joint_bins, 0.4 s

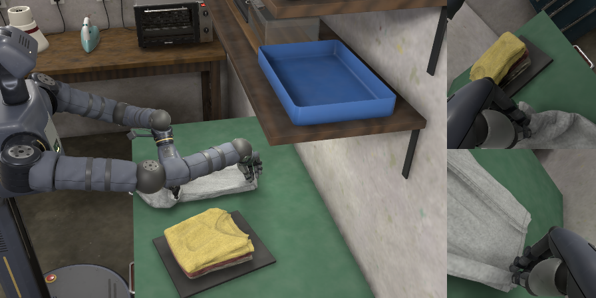R joints 78 9 -80 34 104 -54 -69, 738 -53 847, 25 -5 -97, 20 98 0, 0, tips 14 43 125, 23 54 127, 4 48 124, -13 47 121, -27 48 110. L joints 53 20 -58 104 70 -70 -16, 455 -65 876, 2 -11 -99, -11 99 -11, 0, tips 12 -39 125, 17 -51 126, 3 -50 126, -12 -47 122, -28 -48 109. Torso joints 633. Base. Camera 387 -1309 1856, 17 81 -56, 98 -22 -2

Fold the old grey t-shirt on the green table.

130 116 126 115 124 126 129 0 128 128 128 128 128 128 128 128 128 128 128 128 128 128 128 120 146 137 136 140 133 114 0 128 128 128 128 128 128 128 128 128 128 128 128 128 128 128 128 128 128 128
